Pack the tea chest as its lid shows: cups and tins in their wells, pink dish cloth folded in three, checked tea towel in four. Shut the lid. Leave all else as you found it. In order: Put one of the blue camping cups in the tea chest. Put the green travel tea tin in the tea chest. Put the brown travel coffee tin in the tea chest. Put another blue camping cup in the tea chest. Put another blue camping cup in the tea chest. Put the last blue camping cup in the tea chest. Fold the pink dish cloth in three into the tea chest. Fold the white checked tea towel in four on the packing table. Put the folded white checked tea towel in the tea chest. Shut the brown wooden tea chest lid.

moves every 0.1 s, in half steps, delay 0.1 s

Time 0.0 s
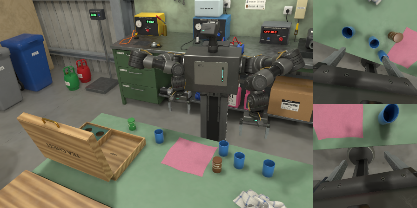C532 R517731595500600500405500531110e461638603 L606719510500600500405500532110e654635546

hold
R500496500 L500496500
R500486500e500486500 L500486500e500486500
R500472500e500472500 L500472500e500472500
R500460500e500460498 L500458500e500460500
R502450502e500452502 L500450502e500454502
R500446500e499448504 L500446502e500450502
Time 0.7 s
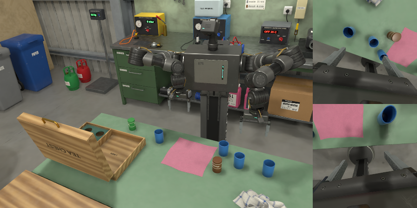C532 R517726595500600500405500531110e461633603 L606714510500600500405500532110e654630546

R500448500e499450504 L500448500e500450502
R500452500e500454502 L500452500e500454500
R500454500e500456500 L500456500e500456500
R500456500e500456500 L500456500e500456500
R500456502e500456500 L502456500e500456500
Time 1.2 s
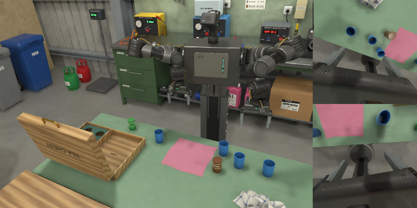C532 R517713595500600500405500531110e461621604 L605701510500600500405500532110e654618546

R500456502e500456500 L500456500e500456500
R500458500e500458498 L500458502e500456500
R500458500e500458498 L500458500e500456500
R500458500e500456498 L500458500e500456500
R500456500e500454500 L500454500e500456500
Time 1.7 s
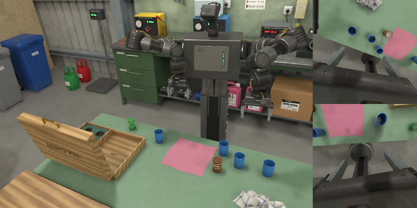C532 R517702595500600500405500531110e461610604 L606690510500600500405500532110e654606546

R500458500e500456498 L500456502e500458500
R500464500e501462496 L500464500e500462498
R500476500e501474494 L500478500e501472496
hold
hold
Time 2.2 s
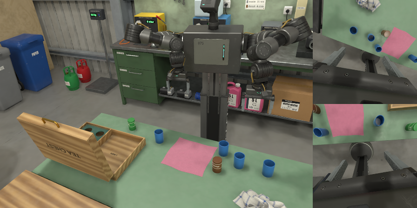C532 R517692595500600500405500531110e461600603 L606681510500600500405500532110e654596546

R500500500
hold
hold
hold
B505500505
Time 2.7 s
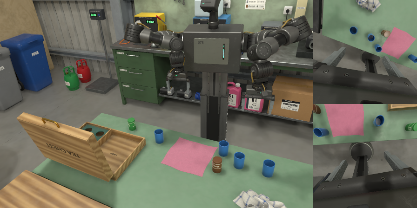C532 R517692595500600500405500531110e461600603 L605681510500600500405500532110e654596546

B518500517
B534501532
L502506488 B547502545
R502504482 L504510482 B554503552
B556503553
